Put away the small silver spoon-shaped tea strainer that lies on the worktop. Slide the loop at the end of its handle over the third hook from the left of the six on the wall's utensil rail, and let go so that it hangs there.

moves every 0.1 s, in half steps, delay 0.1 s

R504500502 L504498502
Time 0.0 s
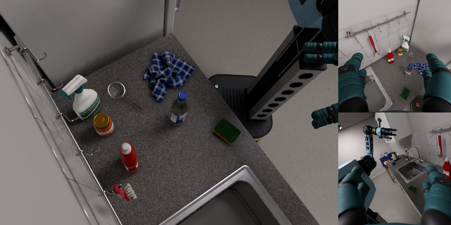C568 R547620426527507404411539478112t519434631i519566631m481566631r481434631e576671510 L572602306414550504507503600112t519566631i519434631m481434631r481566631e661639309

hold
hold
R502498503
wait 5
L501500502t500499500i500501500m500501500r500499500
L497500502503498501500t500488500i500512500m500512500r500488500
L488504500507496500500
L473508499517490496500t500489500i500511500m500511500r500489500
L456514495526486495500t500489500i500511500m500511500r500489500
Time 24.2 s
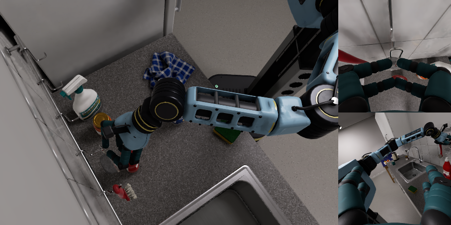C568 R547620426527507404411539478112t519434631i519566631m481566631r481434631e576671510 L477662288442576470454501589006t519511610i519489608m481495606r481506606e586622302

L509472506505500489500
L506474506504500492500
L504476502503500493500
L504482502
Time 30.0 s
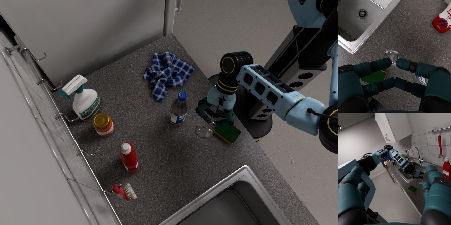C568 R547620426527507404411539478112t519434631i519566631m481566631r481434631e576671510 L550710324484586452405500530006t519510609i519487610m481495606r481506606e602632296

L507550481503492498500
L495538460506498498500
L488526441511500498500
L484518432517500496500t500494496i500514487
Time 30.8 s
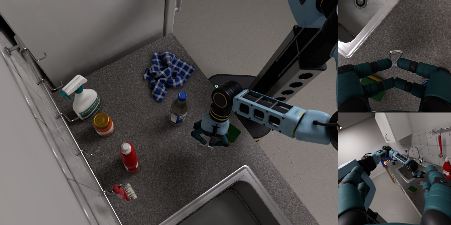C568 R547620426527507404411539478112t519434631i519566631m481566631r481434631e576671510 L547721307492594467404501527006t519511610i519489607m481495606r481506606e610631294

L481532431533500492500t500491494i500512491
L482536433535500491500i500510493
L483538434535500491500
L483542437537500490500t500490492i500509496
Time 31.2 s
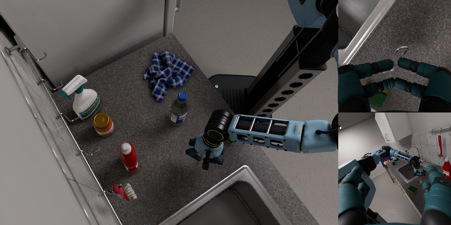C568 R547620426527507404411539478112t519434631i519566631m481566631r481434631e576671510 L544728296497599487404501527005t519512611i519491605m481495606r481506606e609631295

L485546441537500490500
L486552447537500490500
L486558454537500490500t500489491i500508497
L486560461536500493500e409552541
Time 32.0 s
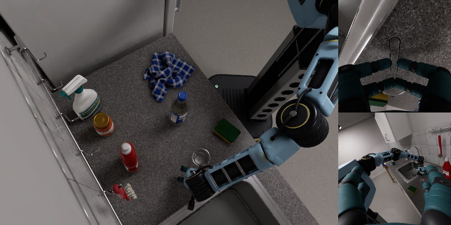C568 R546620426527507404411539478112t519434631i519566631m481566631r481434631e576671510 L540744283508597524404501528006t519510610i519488610m481495606r481506606e589643303

L500508500t500498499i500504497m500502499r500498499
Lt500503501i500500498m500499500r500501500
Lt500505502i500498498m500497500r500503500
Lt500507502i500495499m500495500r500505500
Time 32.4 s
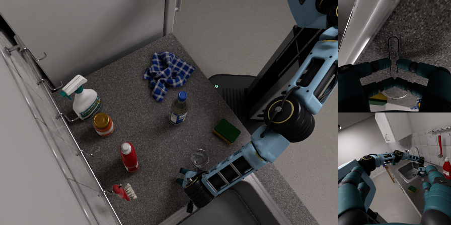C568 R547620426527507404411539478112t519434631i519566631m481566631r481434631e576671510 L540746283509595529404501527008t519512609i519487609m481493607r481507607e584650307

Lt500512500i500489500m500486501r500513501
Lt500509499i500491500m500486502r500513502
Li500494500r500511502
Lm500494501
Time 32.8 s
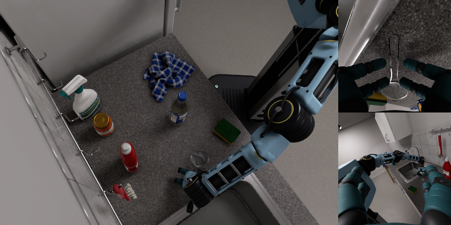C568 R547620426527507404411539478112t519434631i519566631m481566631r481434631e576671510 L540746283508596528404501527027t519522609i519479609m481482608r481518608e584650307

Lr500503501
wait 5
L503494505497500502500
L506492508495500503500
L507490510494500502500
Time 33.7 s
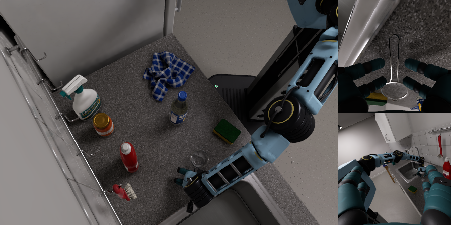C568 R547620426527507404411539478112t519434631i519566631m481566631r481434631e576671510 L540746283508596528404501527029t519523609i519477609m481478609r481522609e585649307

L507490510494500502500
L506492508
L503494508497500502500
hold
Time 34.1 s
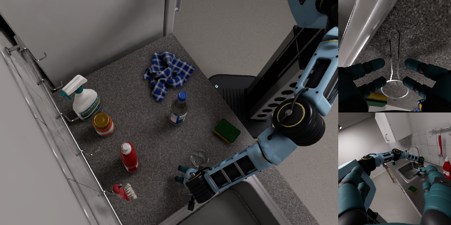C568 R547620426527507404411539478112t519434631i519566631m481566631r481434631e576671510 L540745284507597525404500527029t519523609i519477609m481478609r481522609e588644303

L502498503
hold
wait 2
L503502501
L503506501
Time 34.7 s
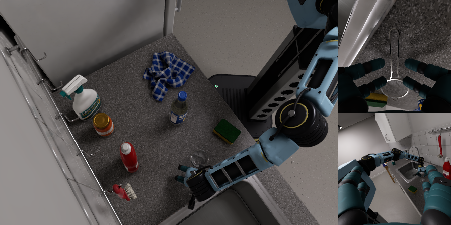C568 R547620426527507404411539478112t519434631i519566631m481566631r481434631e576671510 L540745285507597524404500527029t519523609i519477609m481478609r481522609e588644303

L503512501500498500500
L503518498t500495500i500505500m500504501r500495500
L503516498498498501500
L503514498t500495500i500505500m500505500r500495500
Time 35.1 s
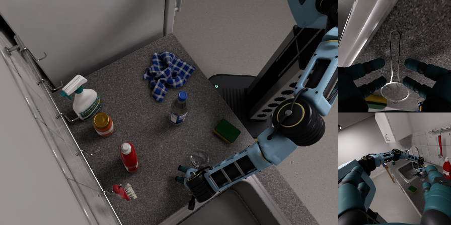C568 R547620426527507404411539478112t519434631i519566631m481566631r481434631e576671510 L540747284507597524404500526025t519521609i519479609m481479609r481520609e587647305

Lt500495500i500505500m500505500r500495500
Lt500495500i500505500m500505500r500495500
Lt500495500i500505500m500505500r500495500
Lt500495500i500505500m500505500r500495500
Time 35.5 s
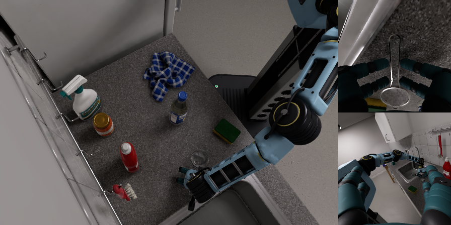C568 R547620426527507404411539478112t519434631i519566631m481566631r481434631e576671510 L540749284506597524403500526014t519514609i519485609m481485609r481515609e587648305

Lt500499500i500501500m500501500r500499500
Lt500498498i500504497m500504497r500496497
hold
L502500503
Lm500501499r500498499
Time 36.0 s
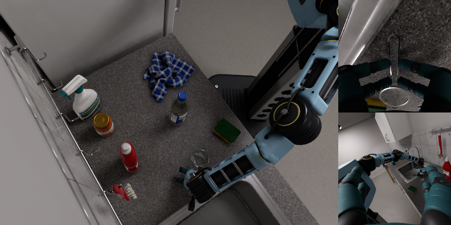C568 R547620426527507404411539478112t519434631i519566631m481566631r481434631e576671510 L540748284506597523403500526008t519512608i519488608m481488608r481512607e587647305

L502500503t500498499i500503499m500502499r500498499
L502498503m500503499r500497499
hold
L503496501t500498499i500504498m500504498r500496498
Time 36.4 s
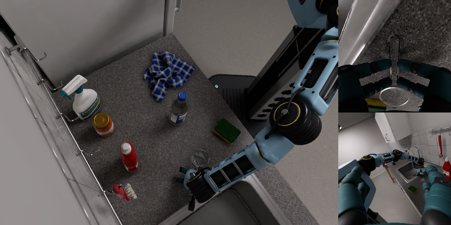C568 R547620426527507404411539478112t519434631i519566631m481566631r481434631e576671510 L540748284506597523403500526007t519511607i519488608m481488608r481511608e587647305

Li500505497m500505497
Lt500497499r500495497
Li500506496m500506496
Lt500496498r500493496
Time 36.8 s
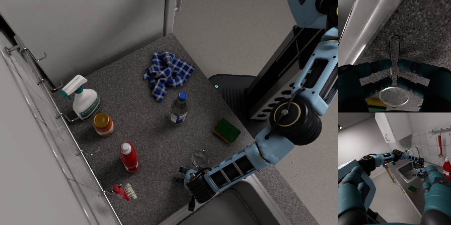C568 R547620426527507404411539478112t519434631i519566631m481566631r481434631e576671510 L540748283506597523403500526007t519511608i519488608m481488608r481511608e587647305

Li500507495m500507495r500493495
Lt500495497i500508495m500508495r500492495
hold
L502494503t500495496i500509494m500509494r500491494
L502486506
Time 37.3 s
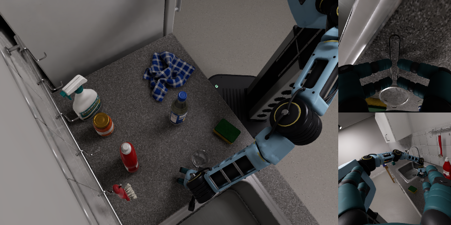C568 R547620426527507404411539478112t519434631i519566631m481566631r481434631e576671510 L540748283506597523403500526007t519511608i519488608m481488608r481511608e587647305

L503472508t500494495i500510492m500510492r500490492
L504446514
L506422520498500501500
L504410521493502504500
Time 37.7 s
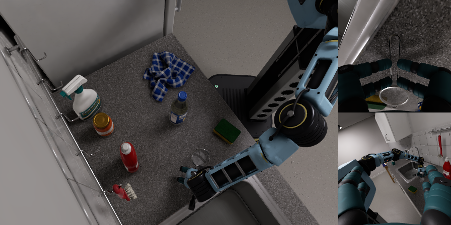C568 R547620426527507404411539478112t519434631i519566631m481566631r481434631e576671510 L540745284506597523403500526007t519511608i519488608m481488608r481511608e589643303

L502408521487506506500
L497414517482510509500
L490420514476512514500
L486422512471514517500
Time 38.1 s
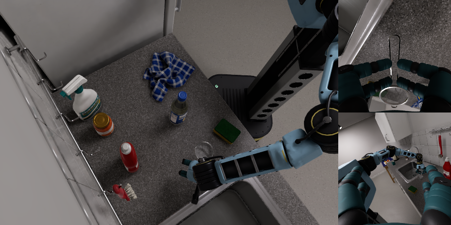C568 R547620426527507404411539477112t519434631i519566631m481566631r481434631e576671510 L540729287503599515404498529007t519511608i519488608m481488608r481511608e602632296

L483420511464516519500
L482416512463518520500
L481412510461520521500
L481412510461520521500
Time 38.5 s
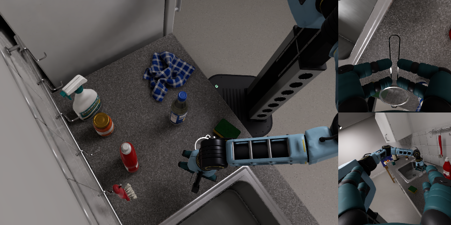C568 R547620426527507404411539477112t519434631i519566631m481566631r481434631e576671510 L537716288493600495408495539007t519511608i519488608m481488608r481511608e612630294

L482414509459518522500
L482416509461518521500
L481416510462518523500
L482416509461518521500
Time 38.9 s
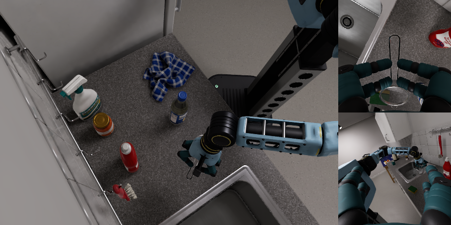C568 R547620426527507404411539477112t519434631i519566631m481566631r481434631e576671510 L533702289480595475413495550007t519511608i519488608m481488608r481511608e619629294

L482416509461518521500
L481416510461520521500
Re501500502 L476416511464522521500e513506501
L466416513470524520500
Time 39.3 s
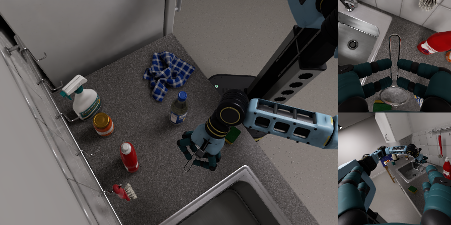C568 R547620426527507404411539477112t519434631i519566631m481566631r481434631e576671510 L529688290465584458420497560007t519511608i519488608m481488608r481511608e622629294

L454416514475530517500
L439416516483534514500
L426414518488540510500
L417414519491544508500
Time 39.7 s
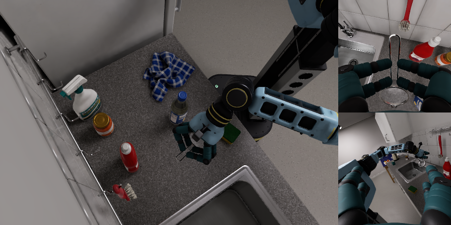C568 R547620426527507404411539478112t519434631i519566631m481566631r481434631e576670510 L522676291452575454430499571007t519511608i519488608m481488608r481511608e621629294

L411414521494546506500
L403418516497546507500
L397422508498544504500
L393434494499538503500
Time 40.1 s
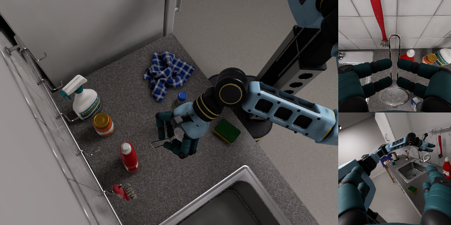C568 R547620426527507404411539478112t519434631i519566631m481566631r481434631e576671510 L505660294438571467452500588007t519511608i519488608m481488608r481511608e612627294

L392448482500532500500
L402466476501522497500
L419478472502514496500
L446490476e442482521
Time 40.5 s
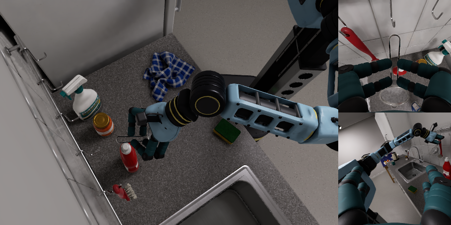C568 R547620426527507404411539478112t519434631i519566631m481566631r481434631e576671510 L487653291434572478468500595007t519511608i519488608m481488608r481511608e598624297

L467496483501502497500
L486498490
hold
hold
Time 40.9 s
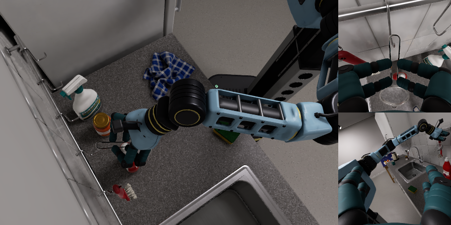C568 R547620426527507404411539478112t519434631i519566631m481566631r481434631e576671510 L481652288435574480470500595007t519511608i519488608m481488608r481511608e593622299

hold
hold
L502498503
Le493518500
Le491528501
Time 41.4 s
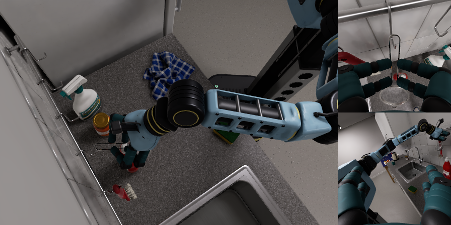C568 R547620426527507404411539478112t519434631i519566631m481566631r481434631e576671510 L481652288435573480470500595007t519511608i519488608m481488608r481511608e593622299

Re499500498 Le489536502
Re499500498 Le491538504
Lt500494497i500510493m500511491e488538508
Le488540508
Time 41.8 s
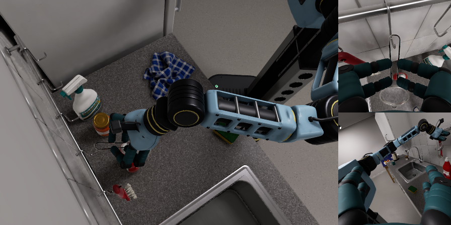C568 R547620426527507404411539478112t519434631i519566631m481566631r481434631e576671510 L481652288435574480470500595007t519511608i519488608m481488608r481511608e592628299

Le485544510
Le484550513
Le478554517
L503496501e478558522
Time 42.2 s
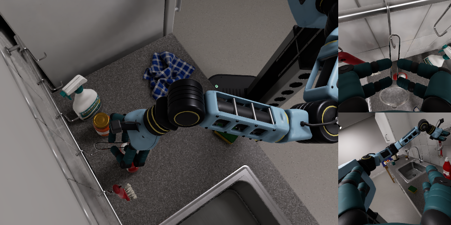C568 R547620426527507404411539478112t519434631i519566631m481566631r481434631e576671510 L481652288435574480470500596007t519511608i519488608m481488608r481511608e590636301

Le471562529
Le467566536
Le460568545
Le457568555
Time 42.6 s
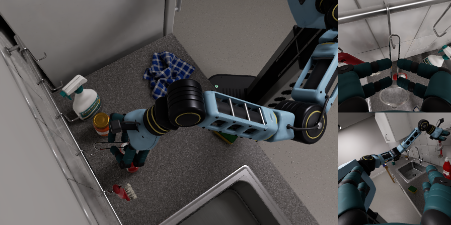C568 R547620426527507404411539478112t519434631i519566631m481566631r481434631e576671510 L481652288435573480471500596007t519511608i519488608m481488608r481511608e585646306

Le453562562
L504500502500500500500
L501502502
L499504503498502501500
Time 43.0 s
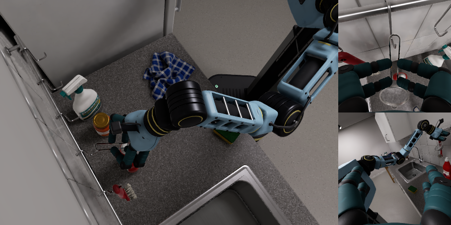C568 R547620426527507404411539478112t519434631i519566631m481566631r481434631e576670510 L481653288435574480471500596007t519511608i519488608m481488608r481511608e579654313

L498504501e501498497
L498506501e504496495
L500504500
L501506502
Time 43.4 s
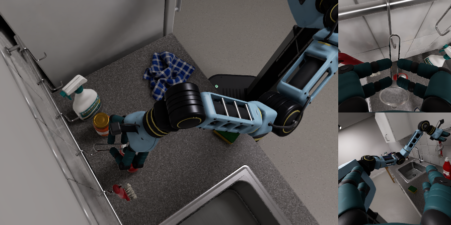C568 R547620426527507404411539478112t519434631i519566631m481566631r481434631e576670510 L480654288435573480471500596007t519511608i519488608m481488608r481511608e580654312

L502508503
L502512503
L501514502
L498516501498500501500
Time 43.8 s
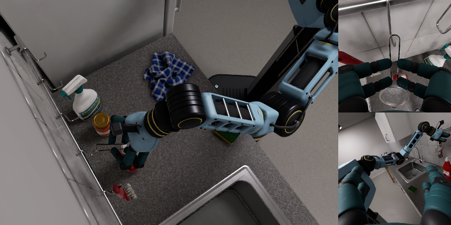C568 R547620426527507404411539478112t519434631i519566631m481566631r481434631e576670510 L481655288434573480471500596007t519511608i519488608m481488608r481511608e581655312

L497514499
L497514499498500504500
L497512499499500506500
L494512499497500509500
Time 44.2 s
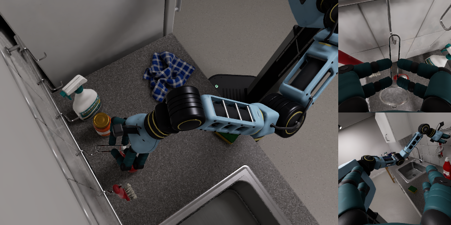C568 R547620426527507404411539477112t519434631i519566631m481566631r481434631e576670510 L480657288433571479471501596007t519511608i519488608m481488608r481511608e582656312

L494510499496500512500
L494508499495500518500
L494508499494500520500
L492508498492500524500
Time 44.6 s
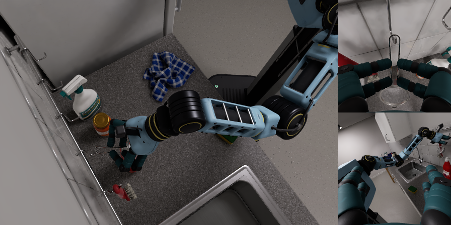C568 R547620426527507404411539478112t519434631i519566631m481566631r481434631e576670510 L478660287427564478471501596007t519511608i519488608m481489608r481511608e586660312

L491508497492502527500
L489508498491502530500e524538511
L489506498490500533500
L490506499492500534500
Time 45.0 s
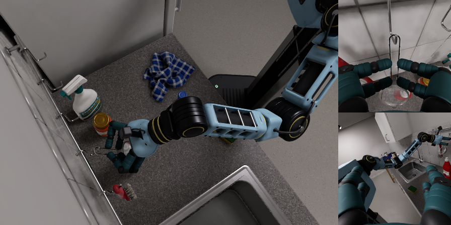C568 R547620426527507404411539478112t519434631i519566631m481566631r481434631e576671510 L476661286417551475472501596007t519511608i519488608m481489608r481511608e590665313

L490504499492500534500
L489504498490500533500
L489504498490500533500
L489502498489500531500e505532530
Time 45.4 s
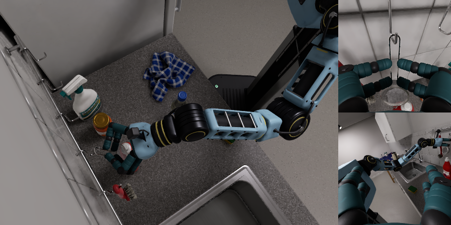C568 R547620426527507404411539478112t519434631i519566631m481566631r481434631e576671510 L473662285410533473472500596007t519511608i519488608m481489608r481511608e594671315

L489502498491500530500e500532533
L489502498492498527500e498526530
L492504498492498524500e498518523
L493504497494500520500
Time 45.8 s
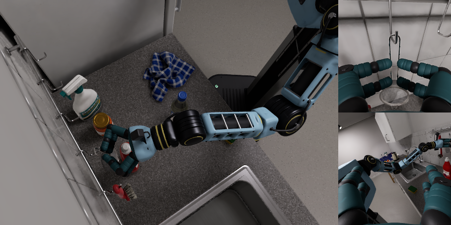C568 R547620426527507404411539478112t519434631i519566631m481566631r481434631e576671510 L471662284406517471471501596007t519511608i519488608m481489608r481511608e594675320

L494506499495500515500
L497504499497500509500
hold
L502498503499500503500
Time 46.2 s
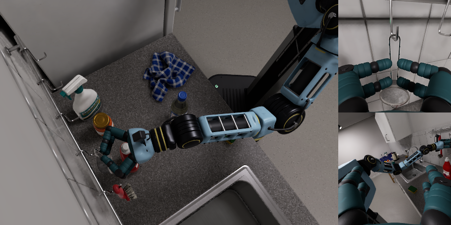C568 R547620426527507404411539478112t519434631i519566631m481566631r481434631e576670510 L470663284405510471471501596007t519511608i519488608m481489608r481511608e594676321

hold
L504498502
hold
Lt500496497i500506496m500507495r500493495
Lt500499499i500501499m500501499r500499499
Lt500502500i500498500m500498500r500502500
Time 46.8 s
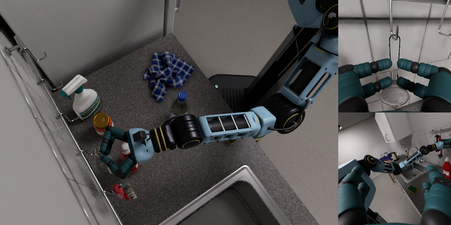C568 R547620426527507404411539478112t519434631i519566631m481566631r481434631e576670510 L470663284405509471471501596007t519511608i519488608m481488608r481511608e594676321

Lt500504500i500496500m500496500r500504500
Lt500509500i500491500m500491500r500509500
Lt500509501r500509501
Li500494501m500493501
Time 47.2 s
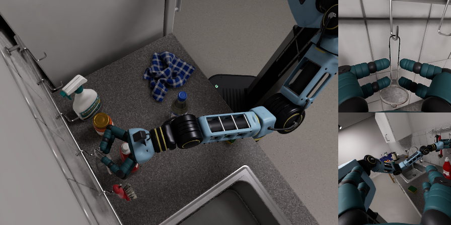C568 R547620426527507404411539478112t519434631i519566631m481566631r481434631e576670510 L470663284405509471471501596020t519518608i519482608m481482608r481518608e594676321

hold
L504496502
L509496503i500499500
L519494507
L534492511
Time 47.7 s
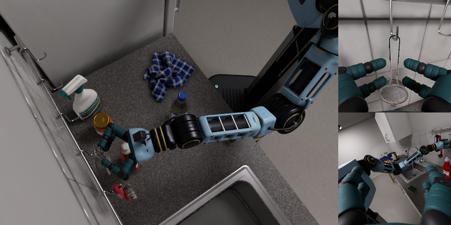C568 R547620426527507404411539478112t519434631i519566631m481566631r481434631e576670510 L471663284405509471471501596026t519521609i519479609m481478609r481521609e595676321

L550488517
L566486521
L580482524t500507503i500493503m500494503r500507503
L586480525t500515510i500483511m500484511r500517511
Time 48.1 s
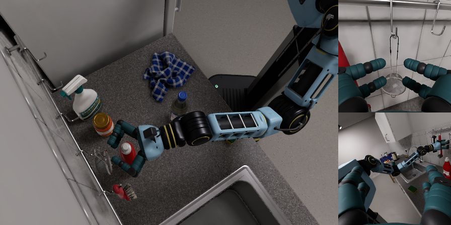C568 R547620426527507404411539477112t519434631i519566631m481566631r481434631e576670510 L477662286405510471471501596027t519521609i519479609m481478609r481521609e600679322

L584482526
L575484523t500511508
L561486520t500505503m500494503
L545490514
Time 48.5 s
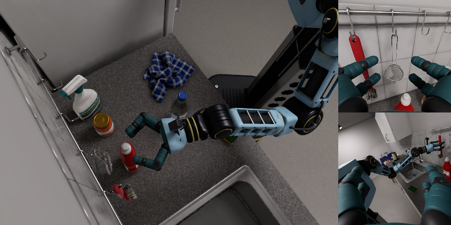C568 R547620426527507404411539477112t519434631i519566631m481566631r481434631e576670510 L492659290405510471471501596058t519537619i519463619m481464620r481537619e614683323

L528494510
L516496506
hold
hold
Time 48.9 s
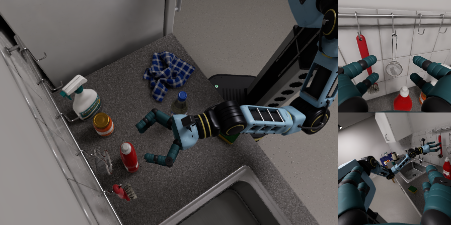C568 R547620426527507404411539477112t519434631i519566631m481566631r481434631e576670510 L496658292405509471471501596060t519538620i519462620m481462620r481538620e617684324

hold
hold
hold
hold
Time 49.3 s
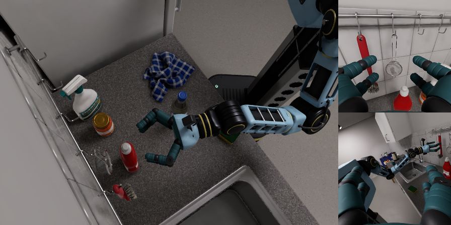C568 R547620426527507404411539478112t519434631i519566631m481566631r481434631e576670510 L496658292405509471471501596060t519538620i519462620m481462620r481538620e617684324

hold
hold
hold
hold
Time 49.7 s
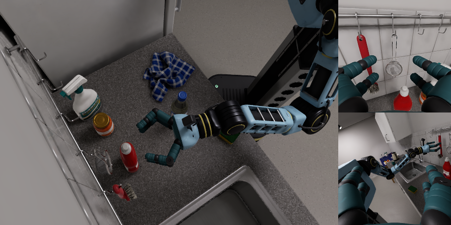C568 R547620426527507404411539478112t519434631i519566631m481566631r481434631e576670510 L496658292405509471471501596060t519538620i519462620m481462620r481538620e617684323

done
